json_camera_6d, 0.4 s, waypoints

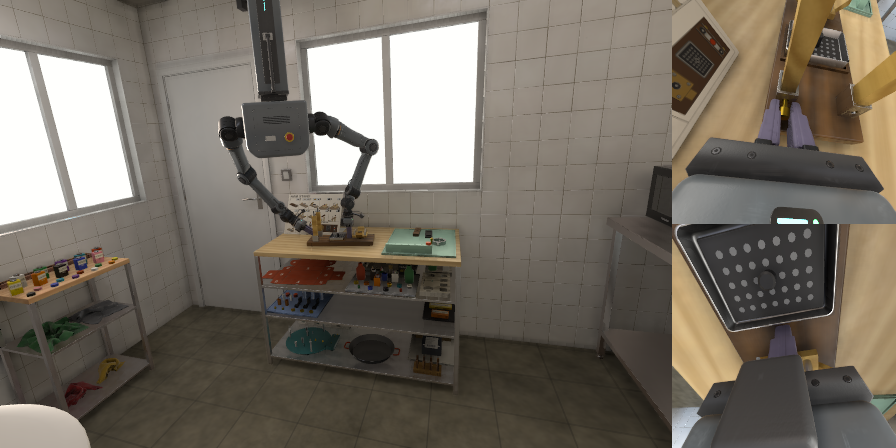R 85 75 2134, 7 97 25, 17 -26 95, 0. L -147 57 2223, 85 53 -1, -17 26 -95, 15. Base. Camera 655, -7 -97 -25
{"right": {"position": [0.085, 0.075, 2.134], "rotation": [-0.982, 0.020, 0.186, 0.175, -0.257, 0.950], "gripper": 0.000}, "left": {"position": [-0.147, 0.057, 2.223], "rotation": [0.500, -0.808, -0.311, -0.175, 0.258, -0.950], "gripper": 0.015}, "base": [0.000, 0.000, 0.000]}

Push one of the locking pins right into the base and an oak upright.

{"right": {"position": [0.087, 0.088, 2.137], "rotation": [-0.982, 0.018, 0.186, 0.175, -0.258, 0.950], "gripper": 0.000}, "left": {"position": [-0.118, 0.052, 2.212], "rotation": [0.477, -0.821, -0.313, -0.177, 0.259, -0.949], "gripper": 0.000}, "base": [0.000, -0.001, 0.000]}
